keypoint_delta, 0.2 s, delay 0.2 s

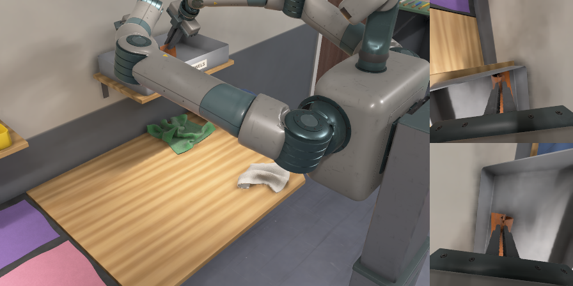R -171 584 1534, -43 81 40, 59 59 -55, 8. L -308 586 1385, -43 81 40, -59 -59 55, 7. Base. Camera 1015, 0 56 83, 100 0 0

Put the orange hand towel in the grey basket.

R528535475519520483515510486 L529535474518520483515510486 B500500500
